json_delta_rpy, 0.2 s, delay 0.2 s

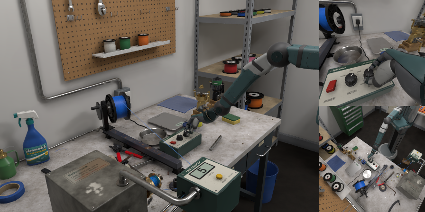R 650 448 878, 2 63 -78, 99 -13 -7, 16, tips 13 24 124, 16 66 125, 7 45 62. Base. Camera -544 971 1546, 88 -28 -37, -31 -95 -3

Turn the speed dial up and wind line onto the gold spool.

{"arm": {"grip": 0.23, "thumb": {"thumb_x": -0.4, "thumb_y": 1.1, "thumb_z": -0.1}, "index": {"index_x": -0.8, "index_y": -1.4, "index_z": 0.0}, "middle": {"middle_x": 0.0, "middle_y": -1.4, "middle_z": 4.0}}}
